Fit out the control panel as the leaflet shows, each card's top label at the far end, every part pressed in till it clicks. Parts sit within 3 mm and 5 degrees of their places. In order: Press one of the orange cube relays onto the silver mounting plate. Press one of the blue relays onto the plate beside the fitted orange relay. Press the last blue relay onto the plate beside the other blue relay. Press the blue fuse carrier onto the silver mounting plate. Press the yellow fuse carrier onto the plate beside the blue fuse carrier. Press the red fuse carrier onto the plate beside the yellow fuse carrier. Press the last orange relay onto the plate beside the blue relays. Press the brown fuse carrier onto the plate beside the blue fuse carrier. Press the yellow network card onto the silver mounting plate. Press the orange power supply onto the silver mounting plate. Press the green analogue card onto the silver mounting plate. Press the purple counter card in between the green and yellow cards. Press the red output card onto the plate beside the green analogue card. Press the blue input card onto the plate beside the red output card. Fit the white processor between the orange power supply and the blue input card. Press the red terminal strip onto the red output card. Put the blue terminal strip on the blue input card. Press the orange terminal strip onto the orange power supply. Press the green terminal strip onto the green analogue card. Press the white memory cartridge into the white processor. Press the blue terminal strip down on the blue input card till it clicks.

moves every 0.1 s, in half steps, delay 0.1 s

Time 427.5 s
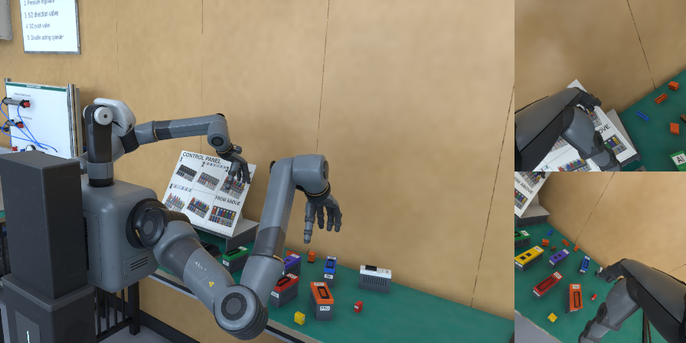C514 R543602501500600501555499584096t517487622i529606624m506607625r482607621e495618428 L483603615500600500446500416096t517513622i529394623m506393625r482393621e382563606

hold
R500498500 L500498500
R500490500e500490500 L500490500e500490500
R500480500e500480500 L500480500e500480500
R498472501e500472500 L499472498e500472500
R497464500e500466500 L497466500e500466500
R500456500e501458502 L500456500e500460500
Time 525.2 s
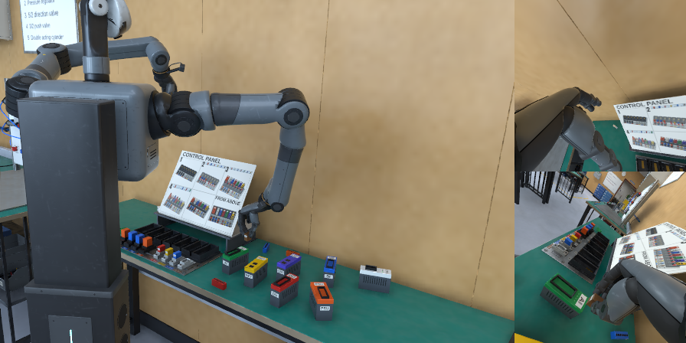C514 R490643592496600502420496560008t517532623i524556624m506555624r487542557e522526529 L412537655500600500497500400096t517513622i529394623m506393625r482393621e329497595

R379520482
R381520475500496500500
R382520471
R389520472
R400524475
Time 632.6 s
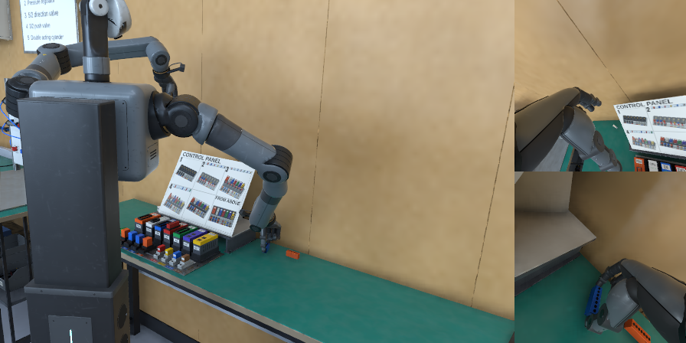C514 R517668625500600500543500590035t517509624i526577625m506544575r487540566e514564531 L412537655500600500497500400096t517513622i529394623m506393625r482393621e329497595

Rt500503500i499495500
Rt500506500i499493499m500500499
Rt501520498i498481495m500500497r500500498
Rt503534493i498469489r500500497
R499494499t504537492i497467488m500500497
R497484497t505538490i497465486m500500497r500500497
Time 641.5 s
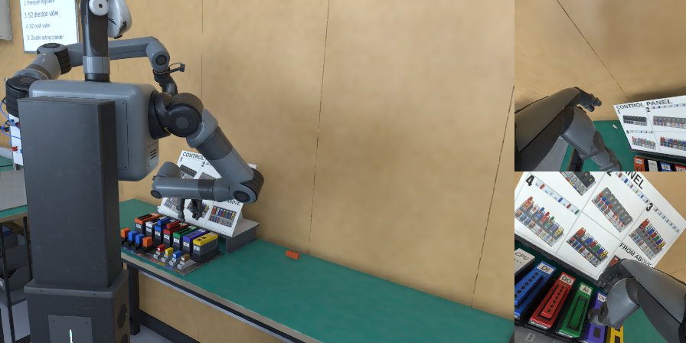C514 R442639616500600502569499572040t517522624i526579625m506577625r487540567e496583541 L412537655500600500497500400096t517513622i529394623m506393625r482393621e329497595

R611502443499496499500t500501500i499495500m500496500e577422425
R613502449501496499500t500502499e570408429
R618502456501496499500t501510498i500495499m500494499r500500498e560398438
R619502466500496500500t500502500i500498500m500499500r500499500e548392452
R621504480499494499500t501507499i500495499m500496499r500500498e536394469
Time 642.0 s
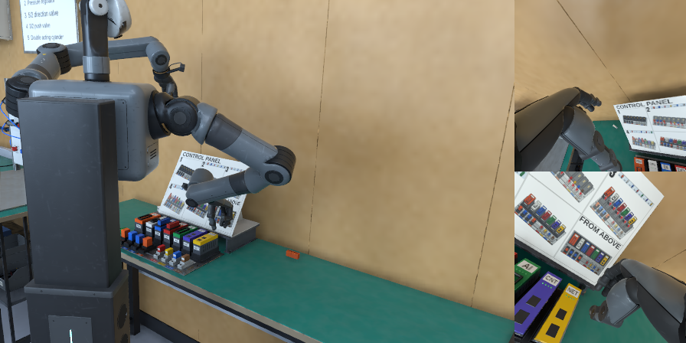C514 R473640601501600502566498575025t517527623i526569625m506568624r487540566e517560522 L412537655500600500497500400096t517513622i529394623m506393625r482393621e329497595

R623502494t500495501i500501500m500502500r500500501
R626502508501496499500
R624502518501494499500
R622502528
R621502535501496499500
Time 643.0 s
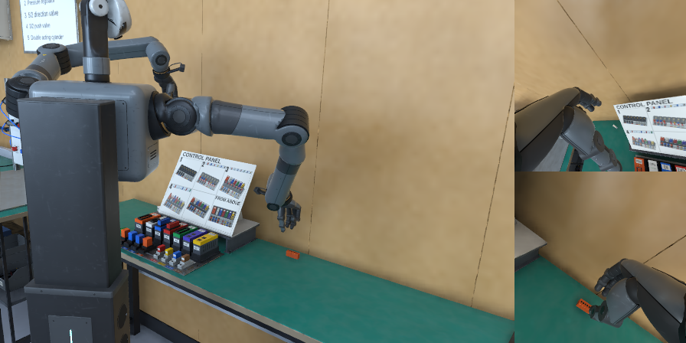C514 R537641611502600503558497581027t517525623i525569624m506569624r487540567e523536520 L412537655500600500497500400096t517513622i529394623m506393625r482393621e329497595

R522500506
R508500503
hold
hold
hold
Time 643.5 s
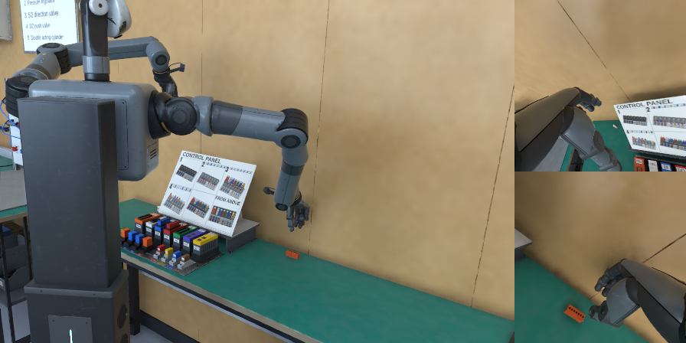C514 R542641612502600503558496582027t517525623i525569624m506569624r487540567e523537521 L412537655500600500497500400096t517513622i529394623m506393625r482393621e329497595

hold
R500504500
R500514500
R500530500
R499544501
R501556501
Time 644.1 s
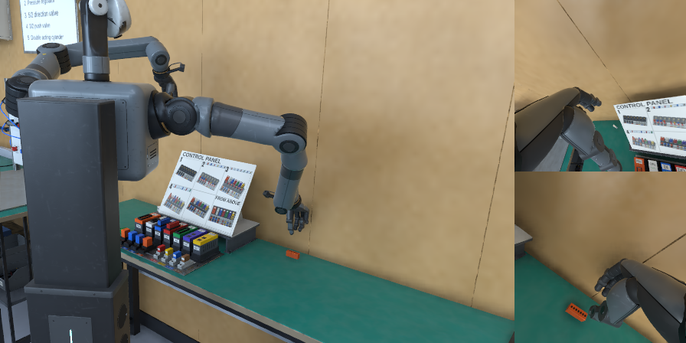C514 R542647612502600503558496582027t517525623i525569624m506569624r487540567e522543521 L412537655500600500497500400096t517513622i529394623m506393625r482393621e329497595

R501562501
R499564501
R499560501
R500552500
R500544500
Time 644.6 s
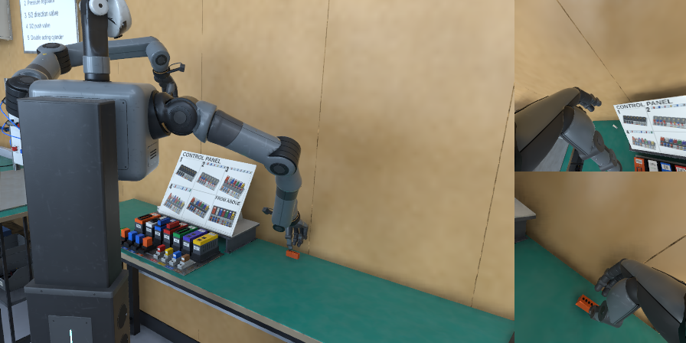C514 R542662613502600503558496582027t517525623i525569624m506569624r487540567e518557522 L412537655500600500497500400096t517513622i529394623m506393625r482393621e329497595

R500530500
R500518500
hold
hold
hold
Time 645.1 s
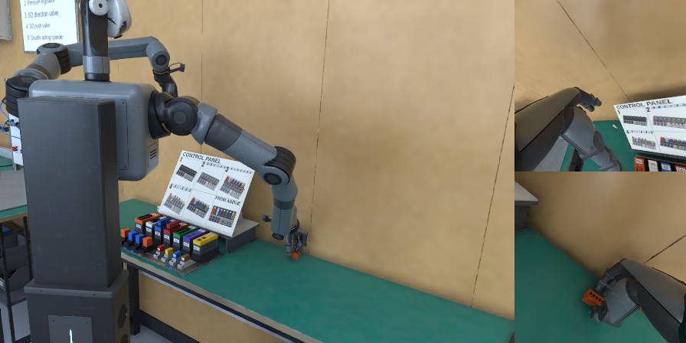C514 R542668613502600503558496582027t517525623i525569624m506569624r487540567e515564523 L412537655500600500497500400096t517513622i529394623m506393625r482393621e329497595

hold
R497500497t500505500i500496500m500496500e503496500
R496500496e503494500
Rt500505500i500496500m500496500
Rt500504500i500496500m500496500
Rt500504500i500496500m500496500
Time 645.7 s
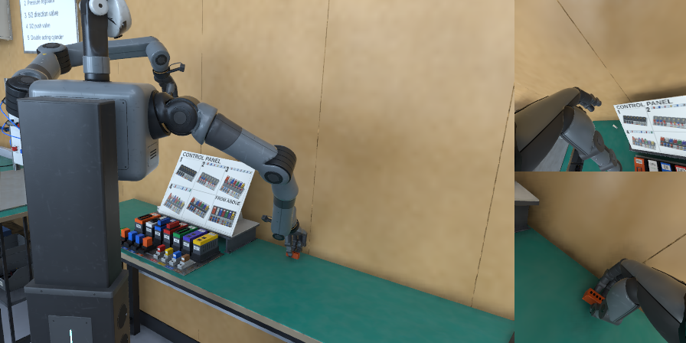C514 R542668612503600503558496581019t517530624i525565624m506565624r487540567e515563523 L412537655500600500497500400096t517513622i529394623m506393625r482393621e329497595

Rt500504500i500496500m500496500
Rt500499500i500496500m500495500
Rt501512496i500495498m500495498r500500499
R500498500t503525490i499489496m500490495r500500497
R499492499t504536483i499485493m500486492
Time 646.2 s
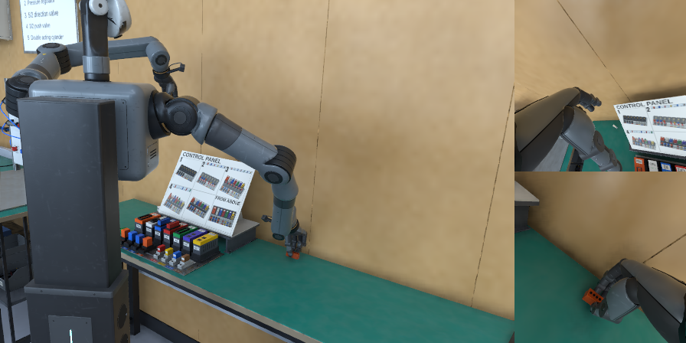C514 R542668612502600503558496582012t517532623i525561624m506560624r487540566e515563523 L412537655500600500497500400096t517513622i529394623m506393625r482393621e329497595

R497480500t504533485r500500497
R492460497500498500500t504533485i499483494m500485493r500500497
R479440492500494500500r500500497
R457428483500488500500r500500497
R434424477500482500500
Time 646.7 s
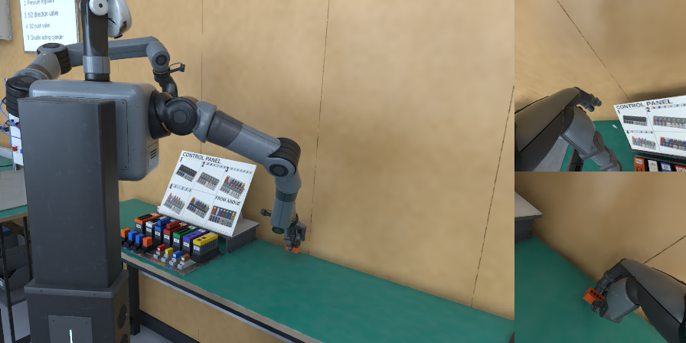C514 R540660612503600503556496583010t517535623i525561624m506561624r487540561e519555521 L412538655500600500497500400096t517513622i529394623m506393625r482393621e329497595

R409436470499476501500i499483493m500484492r500501497e518418481
R391452465499470501500e510434485
R380468462499466501500
R377478462497466503500r500501499
R374484470497464503500
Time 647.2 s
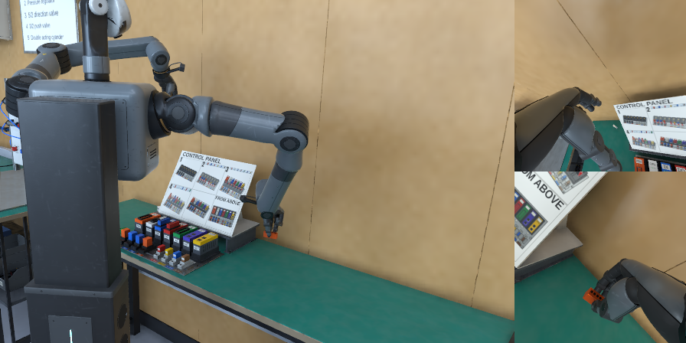C514 R515645604502600504535496594010t517535623i525561624m506561624r487541558e522537515 L412537655500600500497500400096t517513622i529394623m506393625r482393621e329497595

R371486479500464503500
R371488494500464503500
R372488510500462503500e499528525
R373488525499462501500
R377486538499464501500
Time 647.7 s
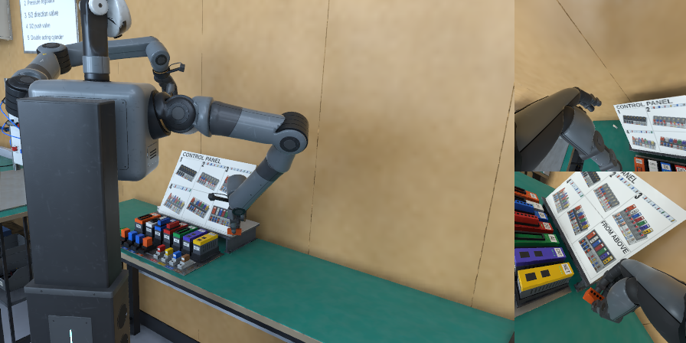C514 R477641600500600503499497600010t517535623i525561624m506561624r487542557e522542518 L412537655500600500497500400096t517513622i529394623m506393625r482393621e329497595

R381486548500464503500
R382488555501464501500
R386488563501464501500
R387488564501466501500e467540594
R387488564501466501500e458532599
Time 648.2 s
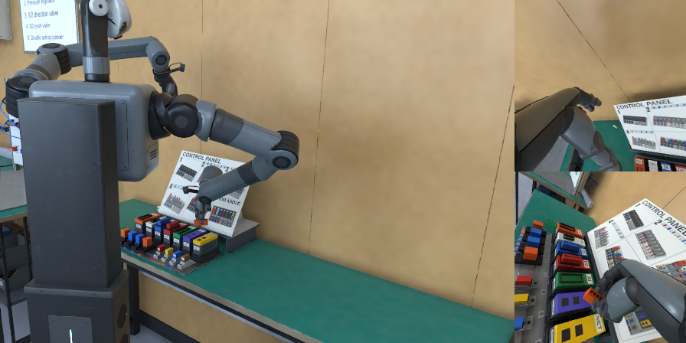C514 R448638613499600503469497595010t517535623i525561624m506561624r487542557e518555533 L412537655500600500497500400096t517513622i529394623m506393625r482393621e329497595

R387488564500466500500
R387488564500466500500
R387486564501466501500
R387488564501466501500
R389494563501466501500
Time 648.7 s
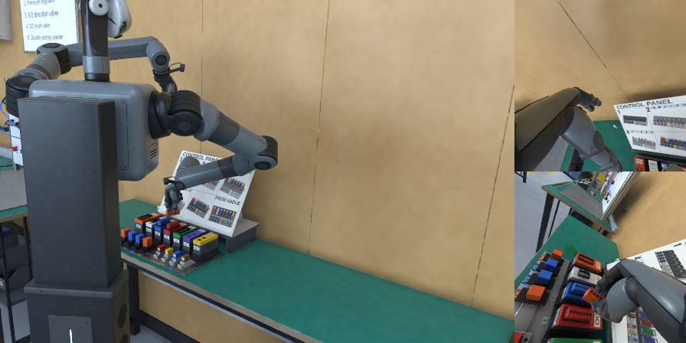C514 R417635631498600502441497580010t517535623i525561624m506561624r487542557e504562560 L412538655500600500497500400096t517513622i529394623m506393625r482393621e329497595

R393506562503468503500
R405518556503472503500t506532485r500501499
R426530544501478501500e419494557
R449534531501484501500e435500536
R474530516501492501500e460506516
